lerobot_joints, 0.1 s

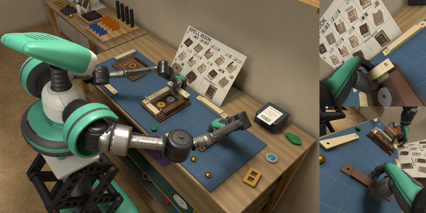R joints 82 46 -81 44 121 -84 -97, 567 -353 26, 0 0 -100, 1 100 0, 26, tips 15 26 124, 24 67 125, 6 67 125, -9 40 64, -21 39 58. L joints 64 5 -53 70 19 -80 46, 634 -15 57, 0 2 -100, -100 0 0, 24, tips 15 -28 124, 23 -66 125, 6 -67 125, -10 -40 63, -21 -39 57. Torso joints 257. Base. Camera -193 -859 1081, 46 56 -70, 77 -63 0
{"right_j1.pos": 81.6, "right_j2.pos": 46.4, "right_j3.pos": -81.4, "right_j4.pos": 44.1, "right_j5.pos": 121.4, "right_j6.pos": -84.1, "right_j7.pos": -96.7, "right_grip.pos": 27, "right_thumb_x.pos": 14.7, "right_thumb_y.pos": 26.1, "right_thumb_z.pos": 124.1, "right_index_x.pos": 23.7, "right_index_y.pos": 67.0, "right_index_z.pos": 125.2, "right_middle_x.pos": 6.3, "right_middle_y.pos": 66.9, "right_middle_z.pos": 125.0, "right_ring_x.pos": -9.5, "right_ring_y.pos": 40.3, "right_ring_z.pos": 64.2, "right_little_x.pos": -20.8, "right_little_y.pos": 39.3, "right_little_z.pos": 57.7, "left_j1.pos": 64.1, "left_j2.pos": 4.9, "left_j3.pos": -53.1, "left_j4.pos": 70.1, "left_j5.pos": 19.1, "left_j6.pos": -80.5, "left_j7.pos": 46.3, "left_grip.pos": 25, "left_thumb_x.pos": 15.4, "left_thumb_y.pos": -27.5, "left_thumb_z.pos": 123.9, "left_index_x.pos": 23.2, "left_index_y.pos": -65.7, "left_index_z.pos": 125.2, "left_middle_x.pos": 6.2, "left_middle_y.pos": -66.9, "left_middle_z.pos": 125.4, "left_ring_x.pos": -9.8, "left_ring_y.pos": -40.1, "left_ring_z.pos": 63.4, "left_little_x.pos": -20.9, "left_little_y.pos": -39.4, "left_little_z.pos": 57.3, "t1.pos": 257.5, "forward.pos": 0.0, "left.pos": 0.0, "turn_left.pos": 0.0}

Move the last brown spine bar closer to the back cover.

{"right_j1.pos": 81.6, "right_j2.pos": 46.3, "right_j3.pos": -81.4, "right_j4.pos": 44.1, "right_j5.pos": 121.4, "right_j6.pos": -84.0, "right_j7.pos": -96.7, "right_grip.pos": 24, "right_thumb_x.pos": 14.8, "right_thumb_y.pos": 28.5, "right_thumb_z.pos": 124.2, "right_index_x.pos": 23.2, "right_index_y.pos": 66.6, "right_index_z.pos": 124.6, "right_middle_x.pos": 6.3, "right_middle_y.pos": 66.8, "right_middle_z.pos": 124.5, "right_ring_x.pos": -9.5, "right_ring_y.pos": 40.4, "right_ring_z.pos": 64.6, "right_little_x.pos": -21.4, "right_little_y.pos": 39.3, "right_little_z.pos": 58.2, "left_j1.pos": 63.3, "left_j2.pos": 5.4, "left_j3.pos": -52.9, "left_j4.pos": 70.9, "left_j5.pos": 19.2, "left_j6.pos": -80.0, "left_j7.pos": 46.6, "left_grip.pos": 30, "left_thumb_x.pos": 15.4, "left_thumb_y.pos": -24.5, "left_thumb_z.pos": 123.9, "left_index_x.pos": 23.7, "left_index_y.pos": -69.2, "left_index_z.pos": 125.1, "left_middle_x.pos": 6.2, "left_middle_y.pos": -69.4, "left_middle_z.pos": 125.4, "left_ring_x.pos": -9.8, "left_ring_y.pos": -40.1, "left_ring_z.pos": 65.4, "left_little_x.pos": -20.9, "left_little_y.pos": -39.4, "left_little_z.pos": 58.8, "t1.pos": 257.5, "forward.pos": 0.0, "left.pos": 0.0, "turn_left.pos": 0.0}
